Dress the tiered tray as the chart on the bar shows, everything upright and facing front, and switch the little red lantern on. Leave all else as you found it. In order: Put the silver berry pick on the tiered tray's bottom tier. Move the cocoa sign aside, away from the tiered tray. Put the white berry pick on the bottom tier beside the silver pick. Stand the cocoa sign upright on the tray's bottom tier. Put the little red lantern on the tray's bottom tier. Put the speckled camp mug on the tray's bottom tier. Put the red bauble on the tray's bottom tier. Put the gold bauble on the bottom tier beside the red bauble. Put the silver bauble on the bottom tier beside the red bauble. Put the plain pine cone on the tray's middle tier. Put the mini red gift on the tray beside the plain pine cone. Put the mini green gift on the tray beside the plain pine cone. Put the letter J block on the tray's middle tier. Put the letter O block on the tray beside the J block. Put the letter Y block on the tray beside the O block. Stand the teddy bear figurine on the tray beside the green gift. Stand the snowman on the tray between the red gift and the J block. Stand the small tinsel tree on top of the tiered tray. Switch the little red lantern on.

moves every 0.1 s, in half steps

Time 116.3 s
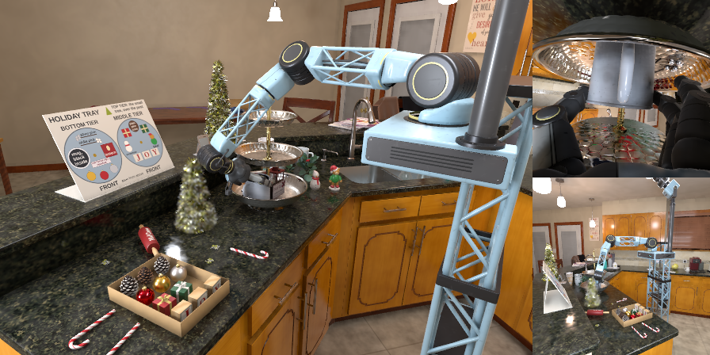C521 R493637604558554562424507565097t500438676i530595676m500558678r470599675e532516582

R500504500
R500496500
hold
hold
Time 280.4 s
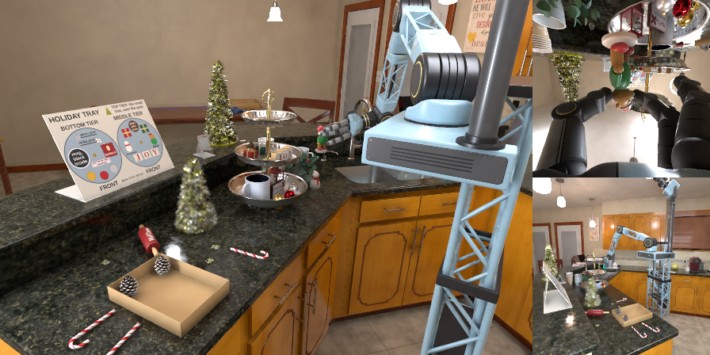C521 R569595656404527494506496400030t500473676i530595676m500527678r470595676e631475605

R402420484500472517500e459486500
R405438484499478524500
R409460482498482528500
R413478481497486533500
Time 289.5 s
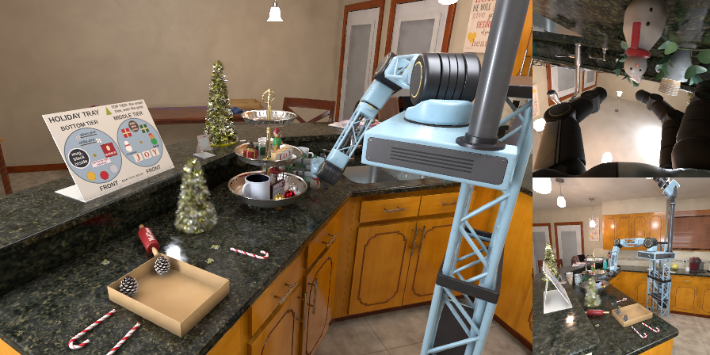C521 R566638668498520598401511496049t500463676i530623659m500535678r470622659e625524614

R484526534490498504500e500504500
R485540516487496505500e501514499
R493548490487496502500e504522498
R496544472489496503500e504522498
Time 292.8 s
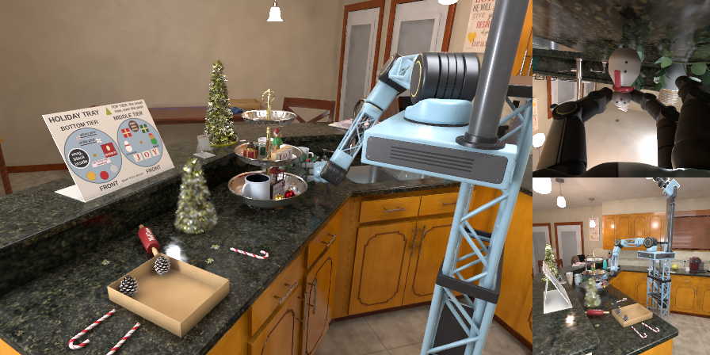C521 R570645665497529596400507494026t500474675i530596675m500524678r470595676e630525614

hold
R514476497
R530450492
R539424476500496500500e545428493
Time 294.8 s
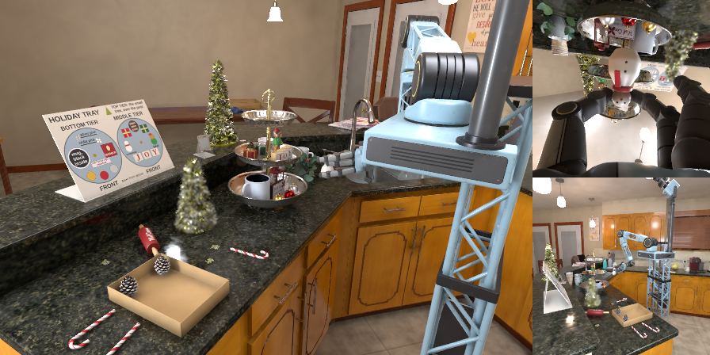C521 R567607591413520545455505411026t500474675i530594676m500524678r470595676e640487608

R394434460499452504500
R390426470496460504500
R389426477494468506500e423414471
R391432484492482509500
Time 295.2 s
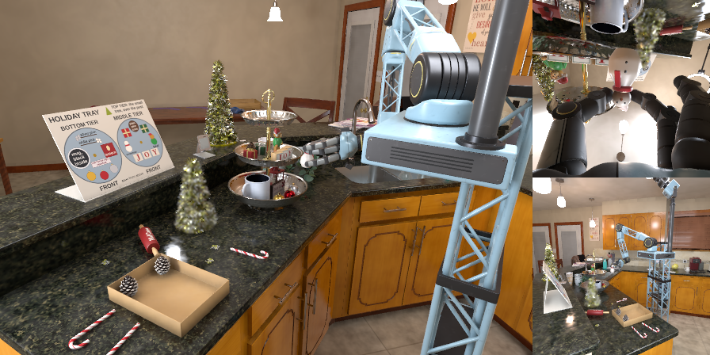C521 R543592582403518514486502401026t500474675i530594676m500524678r470595676e622469603

R397444493490494513500
R401460500489506514500
R404472505490514516500
R411488512490526516500
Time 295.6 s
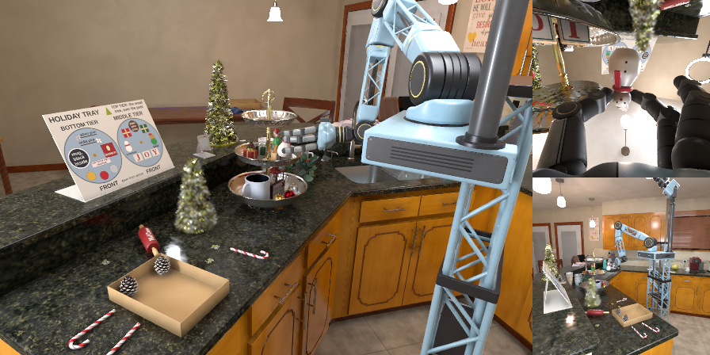C521 R524583581401511513487494401026t500474675i530594676m500524678r470595676e611466602

R420500520492534512500
R434512531496538504500
R443520542500536500500e458552515
R452526548506532494500e458540510
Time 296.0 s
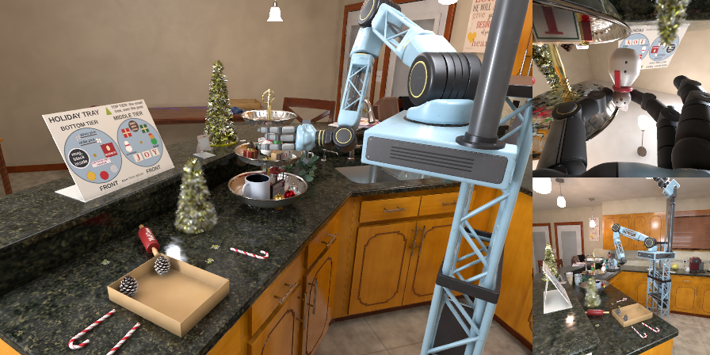C521 R507584588407506537463489408026t500474675i530594676m500524678r470595676e602477606

R456528552507528487500e455520501
R462532552505524474500e452488487
R464534549502520466500e451460476
R474534542499514466500e457454473
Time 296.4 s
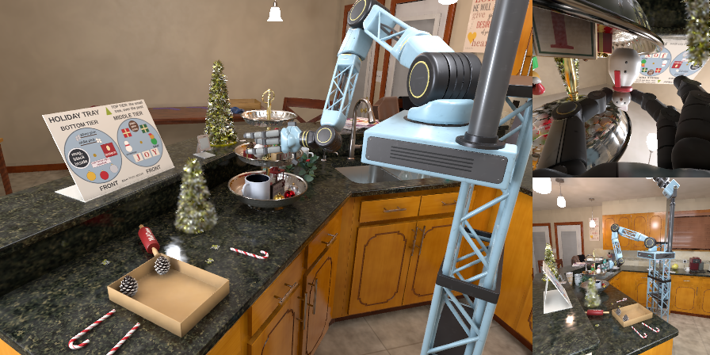C521 R500589598415515550449498414026t500474675i530594676m500524678r470595676e593476604

R482532530496508472500e467462477
R493522519495504482500e486476486
Re494486492
hold
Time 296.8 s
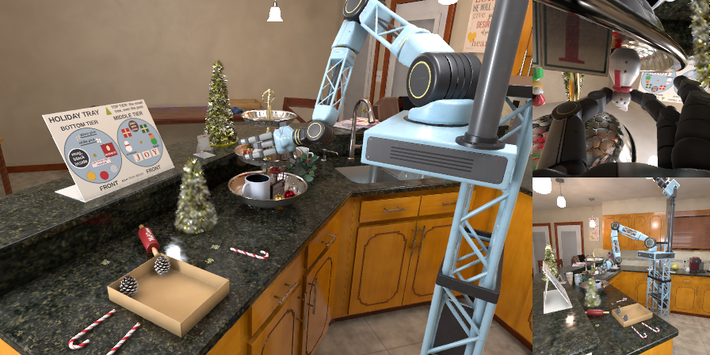C521 R497595603421529554445505416026t500474675i530594676m500524678r470595676e589471601

R501500499
hold
hold
R501502499
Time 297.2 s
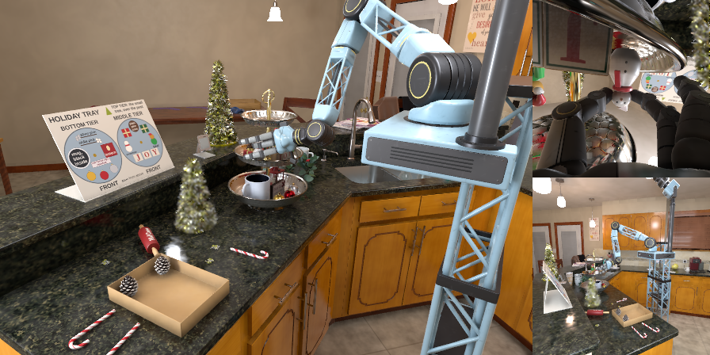C521 R497595603421529554445505417026t500474675i530594676m500524678r470595676e588471601

hold
hold
R500500500501500499500
hold
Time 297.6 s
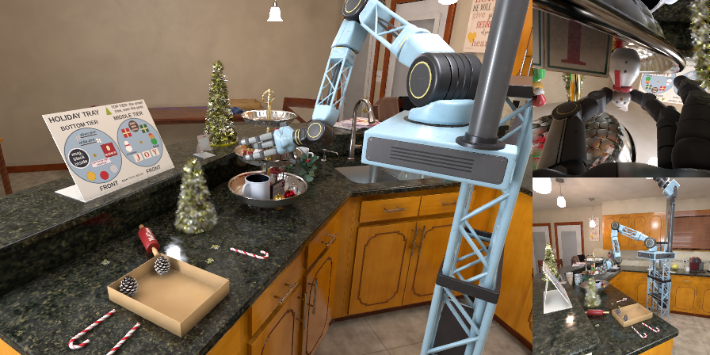C521 R497596603421529554445506417026t500474675i530594676m500524678r470595676e588471601

hold
R500500500
R500502500
R500504500
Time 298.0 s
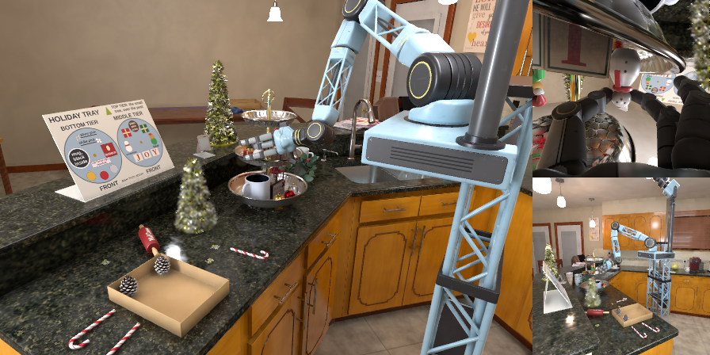C521 R497596603421530554445506417026t500474675i530594676m500524678r470595676e588471601

R500504500
R500504500
R501504499
R501506499
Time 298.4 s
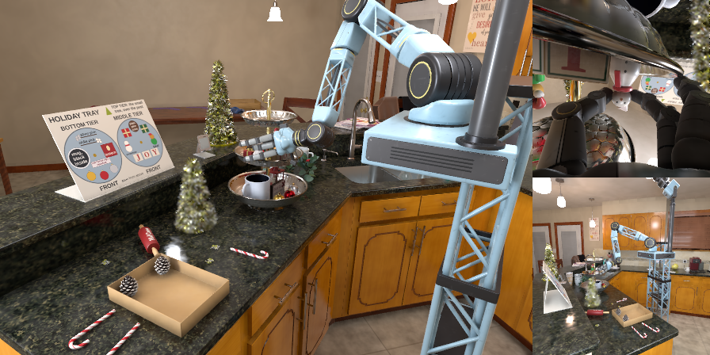C521 R497597603421530554445506417026t500474675i530594676m500524678r470595676e587472601

R500506500
hold
R500504500
R500500500
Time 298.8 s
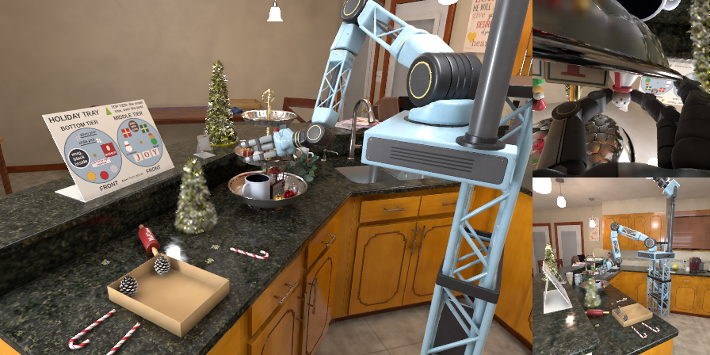C521 R497598603421529554445506417026t500474675i530594676m500524678r470595676e587473601

hold
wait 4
Rt500508498m500487496
Rt500502499m500496499
Rt500499500m500501500
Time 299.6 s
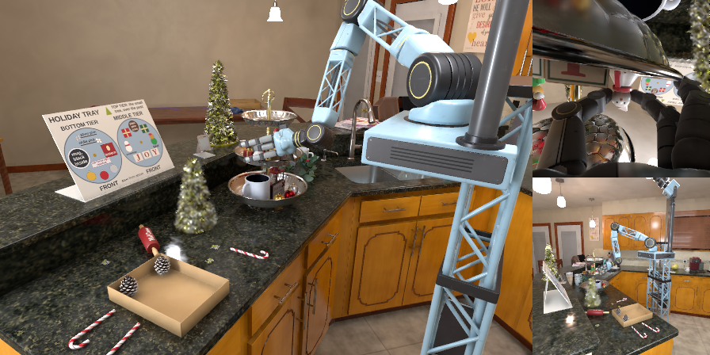C521 R497598603421530554445506417028t500473676i530594676m500525678r470595676e587473601

hold
Rt500499500m500501500
hold
Rt500497500i500502499m500503500r500502499
Rt500492500i500512494m500507500r500512494
Rt500491500i500516491m500508500r500517491
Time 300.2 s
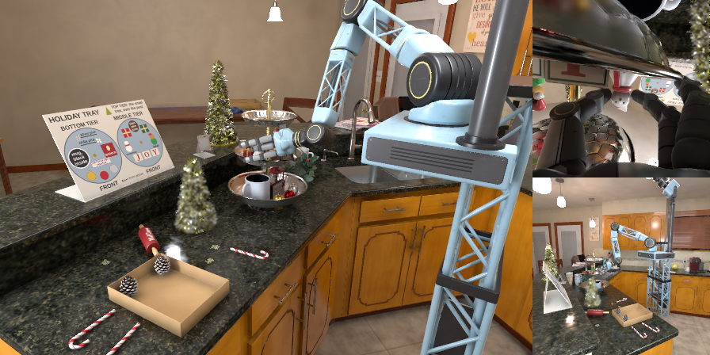C521 R497598603421530554445506417035t500470676i530598674m500528678r470598675e587473601

Rt500494500i500521488r500516490
Rr500516489
Ri500511492r500513490
Ri500507494r500509492
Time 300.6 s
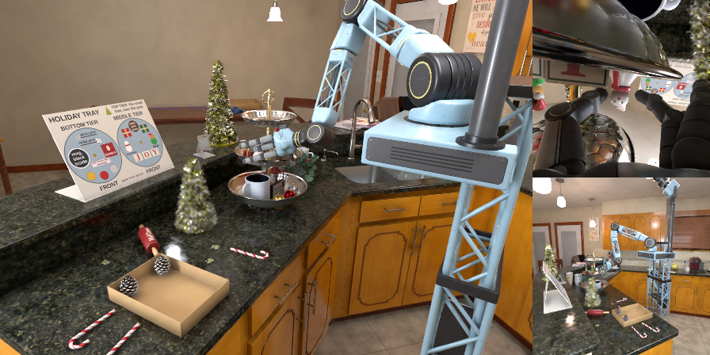C521 R497598603421530554445506417047t500464676i530619662m500534678r470620661e587473601

Rr500504496
Ri500504497r500505496
Ri500502498r500503497
Rr500505496
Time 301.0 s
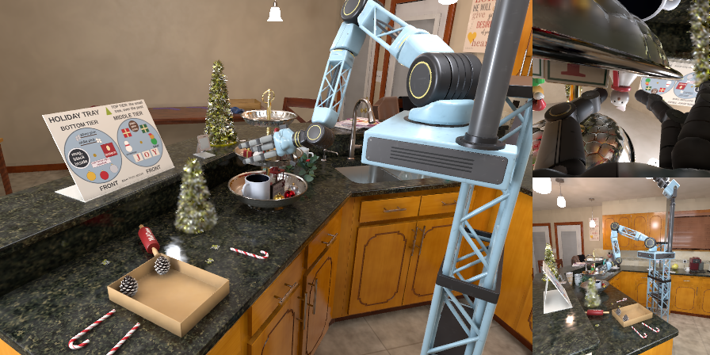C521 R497598603421530554445506417047t500464676i530624657m500534678r470623659e587473601

Rr500502498
hold
R501498499
hold
R500498500
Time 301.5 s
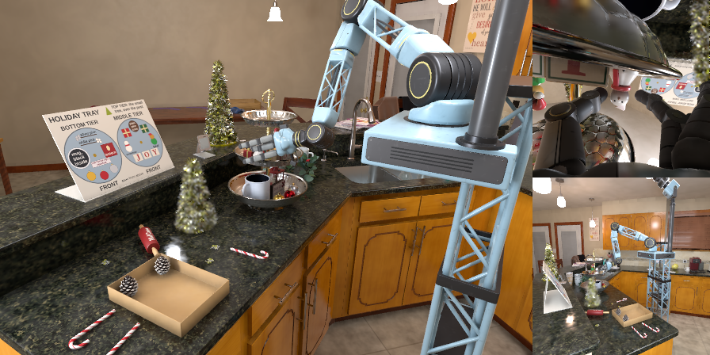C521 R497598603421530554445506417047t500464676i530624657m500534678r470625657e587473601

hold
hold
R503498497
R512494490497500500500
R524490484
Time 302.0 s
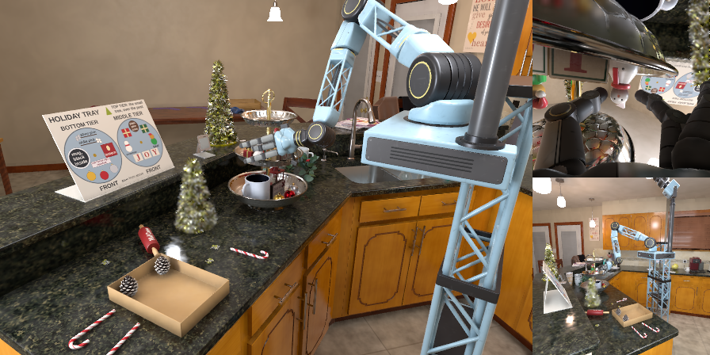C521 R499597602421530554445505416047t500464676i530624657m500534678r470625657e587472601

R519492485499502501500
hold
R499502499
R499500501
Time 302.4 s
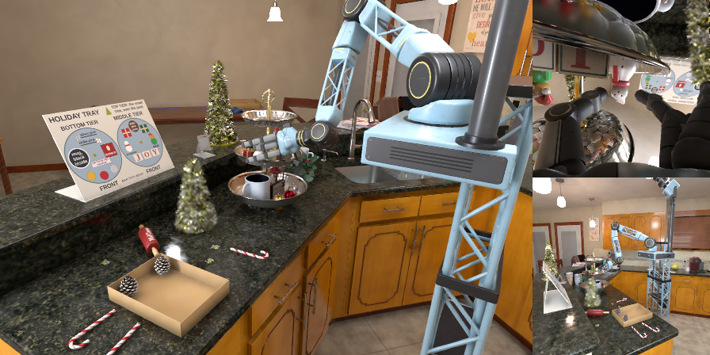C521 R500596601421530554444505417047t500464676i530624657m500534678r470625657e588471601

hold
hold
R519494485501496501500
R536486471502492504500e530498506
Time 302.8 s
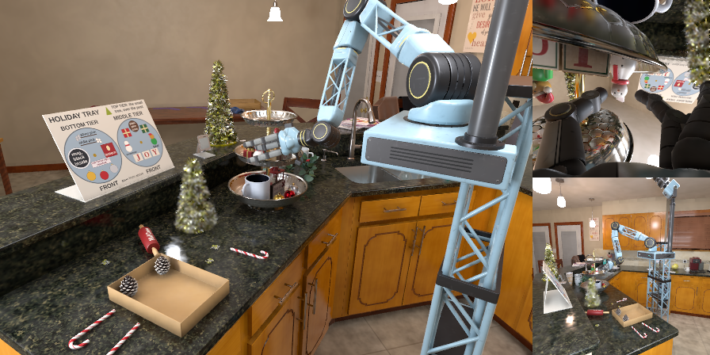C521 R503595599420529553446505416047t500464676i530624657m500534678r470625657e589471601

R544484456504484510500e537510513
R537490447507476513500t500499500m500501500e533526518
R515500437509472514500e515538519
R495506429507474513500t500498500m500502500e495546517
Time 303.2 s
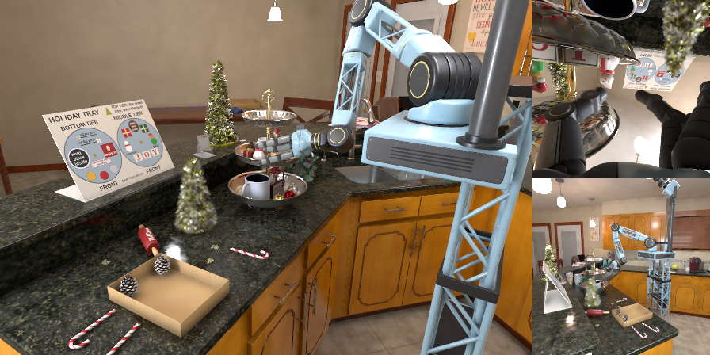C521 R508593587411520541459505409048t500463676i530624657m500535678r470625657e595474604

R477514426506478508500t500497500m500502500e476554513
R463518426504484504500t500498500e459552508
R452524429t500497500m500503500
R449528435499502499500t500498500m500502500
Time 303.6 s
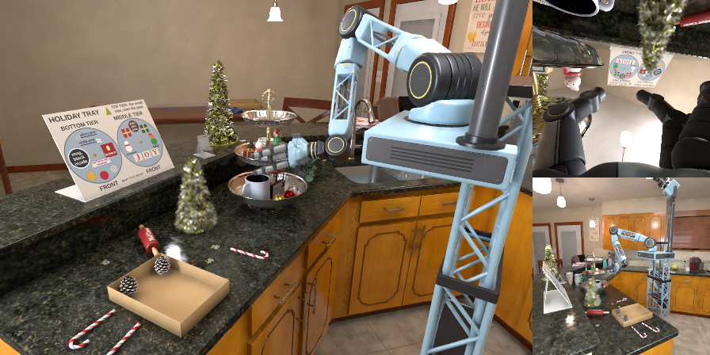C521 R502597574407517533468506406052t500461676i530624657m500537678r470625657e587485606

R450532442496514496500t500496500m500504500e431570497
R453532450493526493500t500498500m500501500e431580495
R459530456493536490500t500496500m500504500e428584492
R465522458491544489500t500498500m500501500e426590485
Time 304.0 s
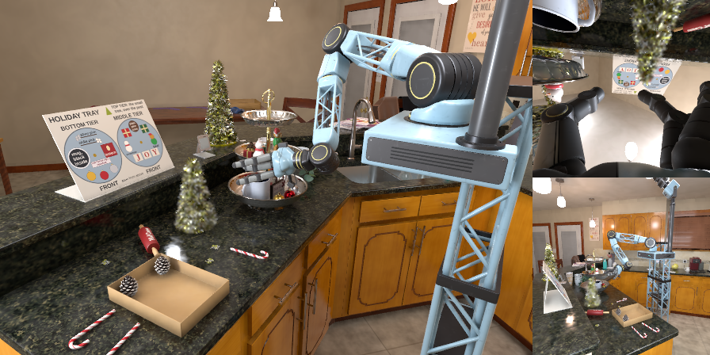C521 R491604563416524550450504414059t500458676i530625657m500540678r470625657e572500605

R471514461488552489500t500495500m500504500e427594481
R472504465488556489500t500498500m500501500e434598479
R471496470487554490500t500496500m500505500e441594475
R468490472488552492500t500499500m500501500e428564462
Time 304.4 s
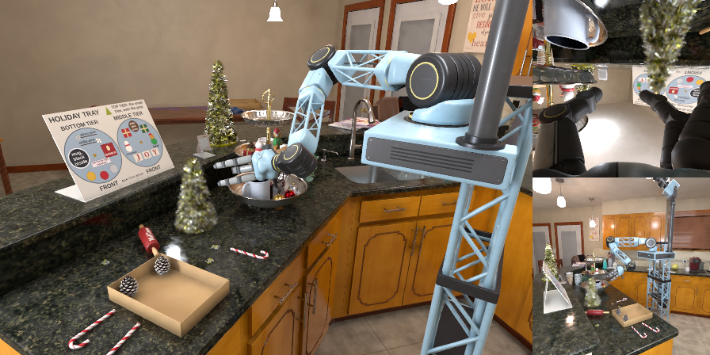C521 R486605556442535574422503437065t500454676i530625657m500543678r470625657e559519600

R467488477490546493500t500496500m500504500
R461484480491538495500t500496500m500504500
R463486484491534497500t500496500
R450480483491536497500t500498500m500502500e396408418
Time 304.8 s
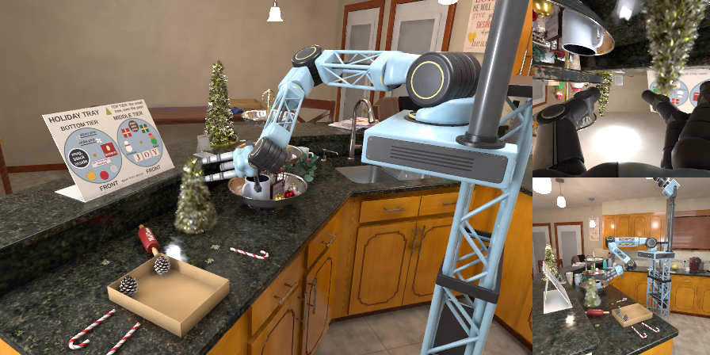C521 R479602553465541584408502460073t500451676i530625657m500547678r470625657e543519590

R429482479489544497500t500496500m500504500e403430413
R405482478486548498500t500497500m500503500e410442409
R391490484484546499500t500495500m500505500e416448403
R385498490487538502500t500498500m500502500e423444401
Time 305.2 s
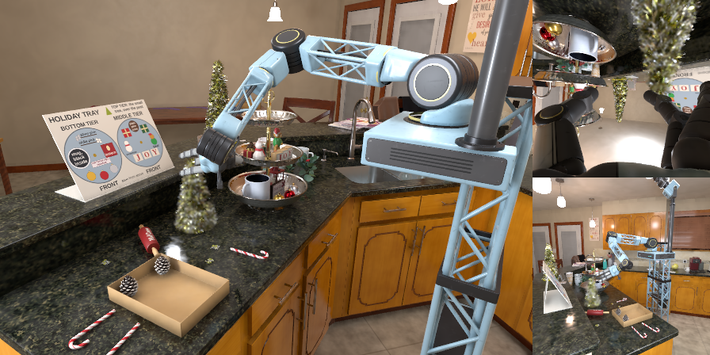C521 R460600549494548588400502492080t500447676i530625657m500551678r470625657e523506572

R390512497489532503500t500495500m500504500e430456400
R402520504490524504500t500497500m500502500e443468409
R427520510493518504500t500494500m500505500e459482430
R456516511494510503500m500504500e476492458
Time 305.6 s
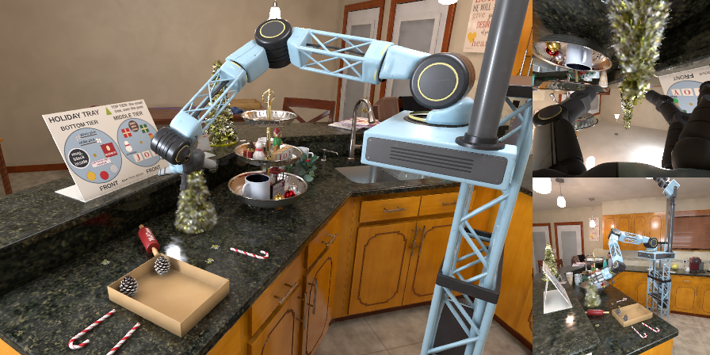C521 R443604549507552585400500509086t500444676i530625657m500554678r470625657e510500552

R480508509e493494485
hold
hold
hold
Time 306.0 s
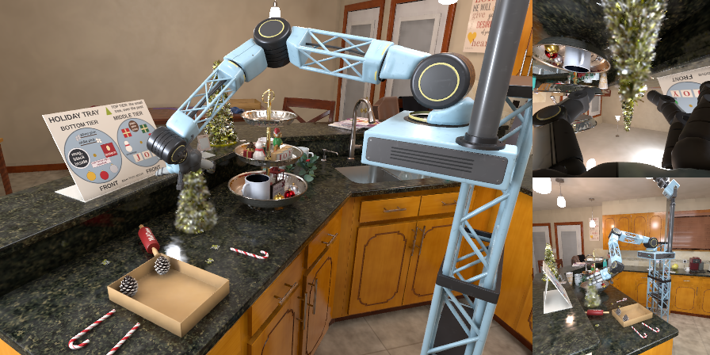C521 R441605550508553584400500510092t500441676i530625657m500556678r470625657e509500550

hold
R489514509499504501500t500499500m500502500
R474530519499512501500
R467548532497518500500t500497500m500503500
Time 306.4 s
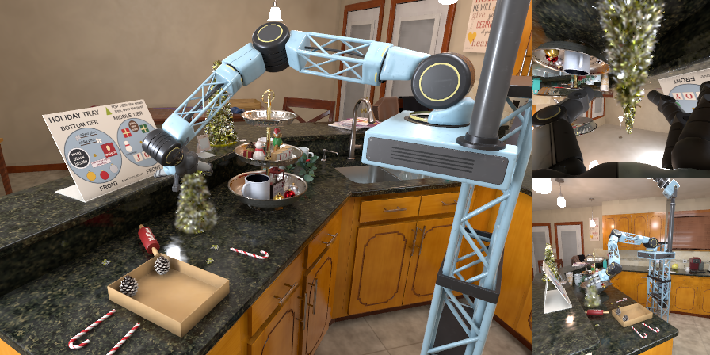C521 R438607552511554584401499514093t500441676i530625657m500558678r470625657e508503549

R467558540497520500500
R481560546496520502500
R495556545496516502500
R504546542499510501500
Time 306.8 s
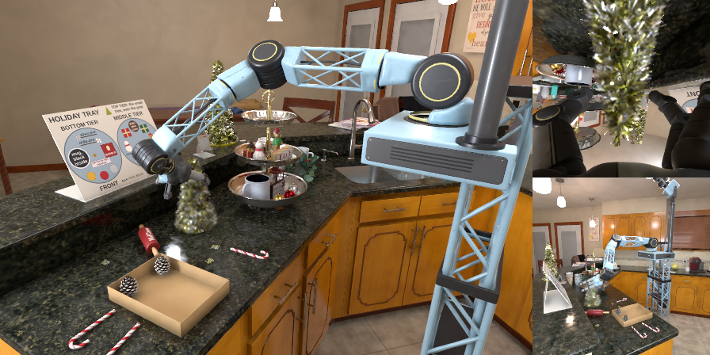C521 R434619560523556580404500528097t500439676i530625657m500559678r470625657e505516547

R509534534499506501500
R508518518
R504506507
hold
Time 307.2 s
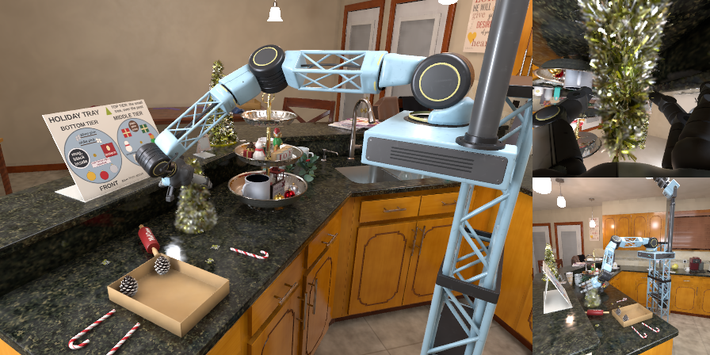C521 R435624565525556579405500531097t500438676i530625657m500559678r470625657e506520548

Rt500503500m500498500
Rt500507500m500495500
Rt500510500m500491500
Rt500510500m500489500
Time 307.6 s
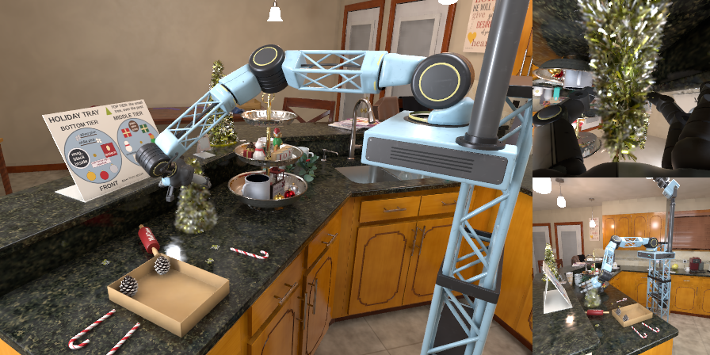C521 R435624565525556579405500531084t500445676i530625657m500553678r470625657e506519548

Rt500508500m500489500
Rt500507500m500489500
Rt500508500m500489500
Rt500510500m500488500
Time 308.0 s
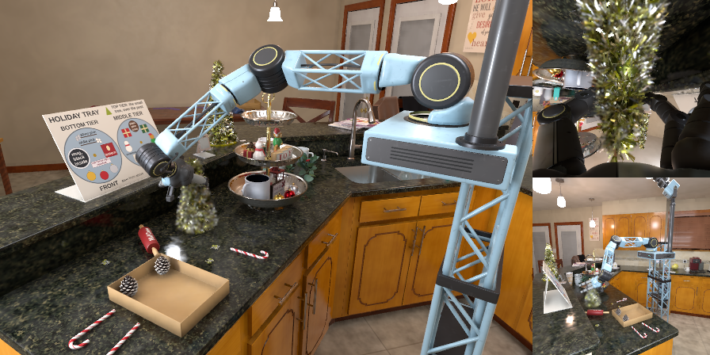C521 R435624565525556579405500531067t500452676i530625657m500542678r470625657e506519548

Rt500501500m500499500
Rt500503500i500498502m500494499r500498502
Rt500507499i500494505m500488497r500493506
Rt500510498i500493506m500484496r500493506
Ri500492506m500485497r500492506
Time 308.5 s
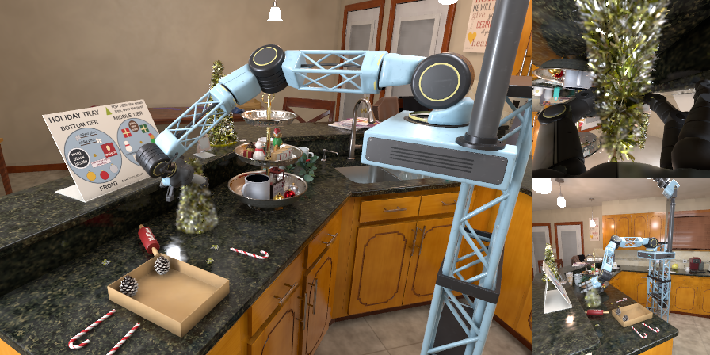C521 R435624565525556579405500531064t500454676i530619662m500541678r470619662e506519548

Rt500511498i500492506m500484497r500492506
R501496501i500492506r500492506
R503484503i500492505r500492505
R507470504i500492505r500492505
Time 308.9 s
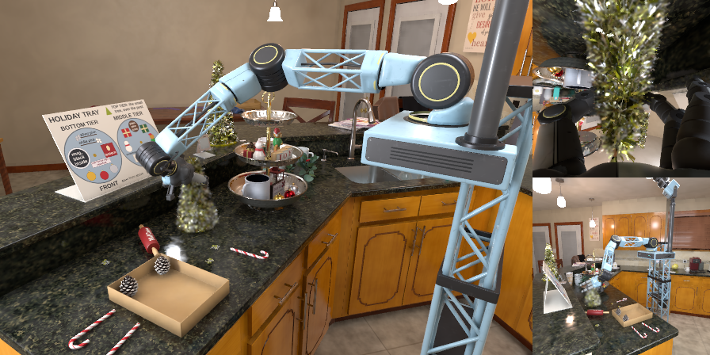C521 R436622565525556579405499530063t500454676i530609669m500541678r470609669e506518549

R510460507i500492505r500492505e510472518
R512458508500502500500i500492505r500492505e512474520
R507472507i500492504r500492504
Ri500493504
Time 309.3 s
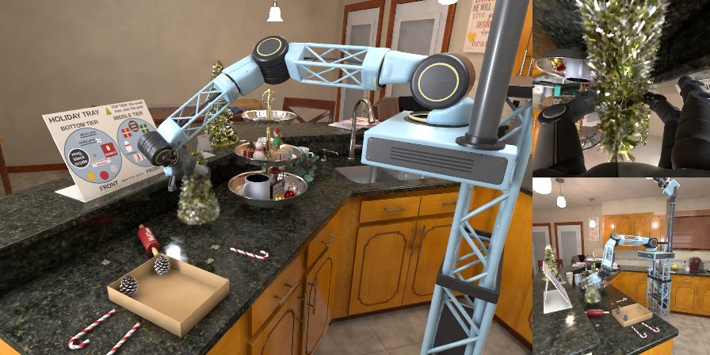C521 R437616566525557578405499531063t500454676i530600674m500541678r470599674e508513552

hold
Ri500496502r500496502
R501494501
R507470504
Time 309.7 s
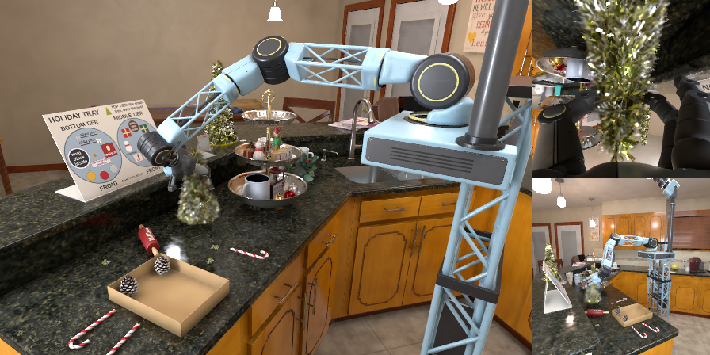C521 R437615566525556579405499531063t500454676i530595676m500541678r470595676e508513552

R512440508
R519404515
R523382519
R523368519e539406529
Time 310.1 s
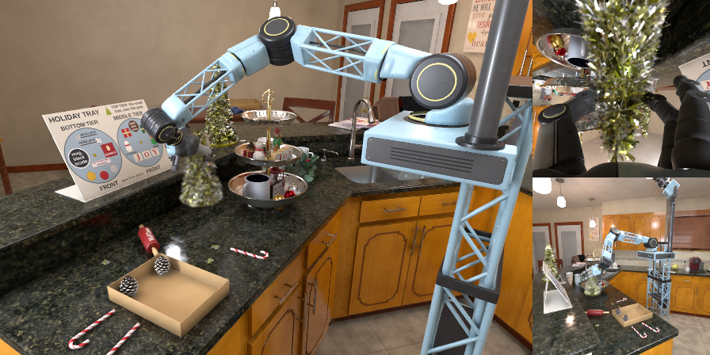C521 R441595570525556579405499531063t500454676i530595677m500541678r470594677e513499557

R523362519e542408526
R523360519e544408520
R524360518e546408513
R524360518e547410509
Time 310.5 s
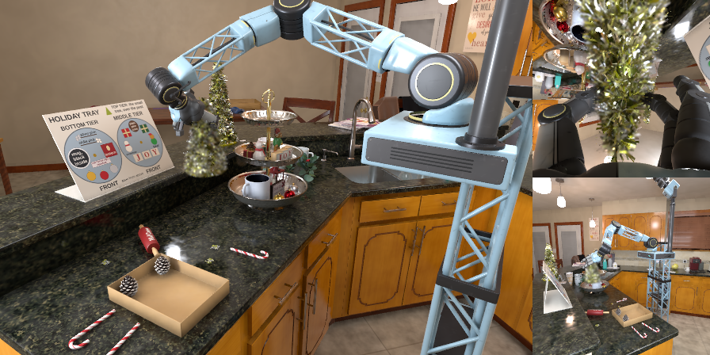C521 R445570573525557579405499530063t500454676i530595677m500541678r470594677e523479561

R524358518e548412504
R523360519e550414500
R527362521e552416497
R533362526501502499500e558418497
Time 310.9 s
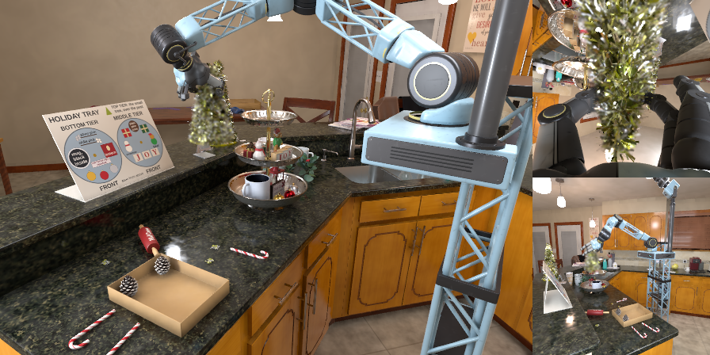C521 R451538577525557578405499531063t500454676i530595677m500541678r470594677e534460562

R539366529e564420497
R548372537e571422498
R555376541e578424499
R565386551e586428502
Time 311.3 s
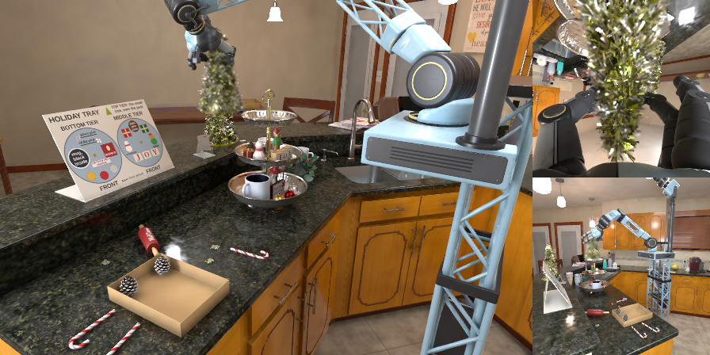C521 R462512585525557579405499531063t500454676i530595677m500541678r470594677e549444562

R574396559e593432503
R584410569e602436503
R592424574e606440502
R597440578e606448502
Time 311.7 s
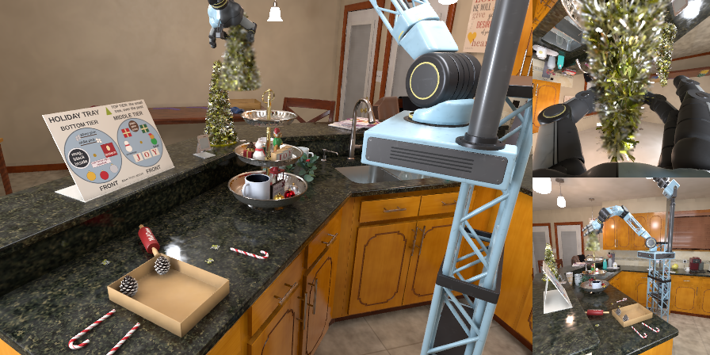C521 R477496597525557579405500531063t500454676i530595677m500541678r470594677e571430563

R597456578501500499500e603456499
R597476578e599464500
R594490575e591472501
R577510562500502500500e569484505
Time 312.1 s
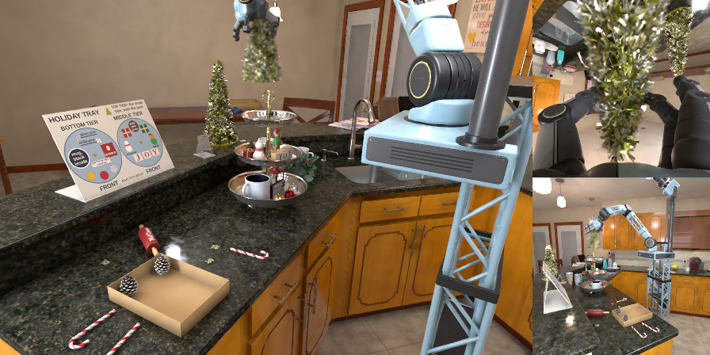C521 R497490613525556579405500531063t500454676i530595677m500541678r470594677e591422563

R553530545e546498510
R526554525e517510517
R509570508e498520526
R501576501e487526529
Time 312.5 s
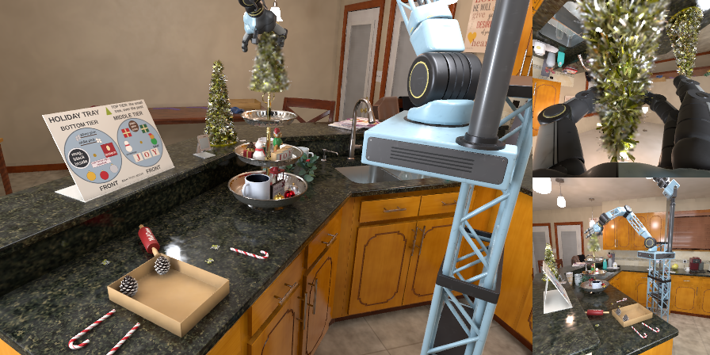C521 R504500620526556579405500531063t500454676i530595677m500541678r470594677e596424566

R500574500e484528529
R500570500
R499564499
R499558499
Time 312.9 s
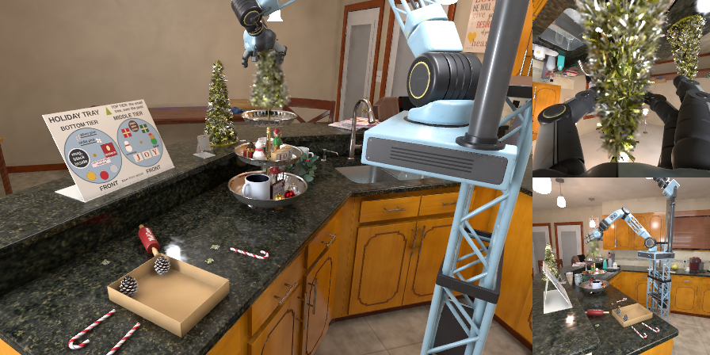C521 R504514620526556579405500532063t500454676i530595677m500541678r470594677e592429572

R501554499
R501550499e492524523
R501548499
R500542500
